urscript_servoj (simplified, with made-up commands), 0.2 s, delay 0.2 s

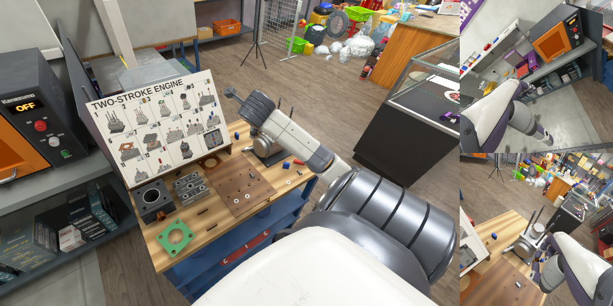R joints 0 48 10 125 13 -115 93, 422 -491 211, 22 0 -98, 5 -100 1, 1, tips 17 34 106, 19 56 108, 7 44 63, -10 42 56, -22 42 51. L joints -7 88 55 110 93 -100 19, 395 467 515, 0 0 -100, -100 0 0, 96, tips 15 12 123, 21 -106 124, 4 -106 125, -13 -107 122, -28 -104 102. Torso joints 775. Base. Head -44 47. Camera 108 -55 686, 49 -48 -73, -70 -72 0
right: servoj([0.0045, 0.8330, 0.1727, 2.1791, 0.2212, -2.0006, 1.6190])
right: rq_move(252)
right: set_thumb([0.017, 0.034, 0.106])
right: set_index([0.019, 0.056, 0.108])
right: set_middle([0.007, 0.044, 0.063])
right: set_ring([-0.010, 0.042, 0.056])
right: set_little([-0.022, 0.042, 0.051])
left: servoj([-0.1225, 1.5435, 0.9543, 1.9185, 1.6163, -1.7519, 0.3300])
left: rq_move(0)
left: set_thumb([0.015, 0.012, 0.123])
left: set_index([0.021, -0.106, 0.124])
left: set_middle([0.004, -0.106, 0.125])
left: set_ring([-0.013, -0.107, 0.122])
left: set_little([-0.028, -0.104, 0.102])
set_torso([0.775])
set_base([0.000, 0.000, 0.0000])
set_head([-0.7696, 0.8189])

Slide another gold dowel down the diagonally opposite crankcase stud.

right: servoj([0.1238, 1.2795, -0.0019, 1.9950, 0.6690, -2.0216, 2.1111])
right: rq_move(255)
right: set_thumb([0.018, 0.042, 0.102])
right: set_index([0.020, 0.047, 0.103])
right: set_little([-0.021, 0.042, 0.051])
left: servoj([-0.1224, 1.5451, 0.9538, 1.9168, 1.6171, -1.7514, 0.3297])
set_base([0.000, 0.000, 0.0001])
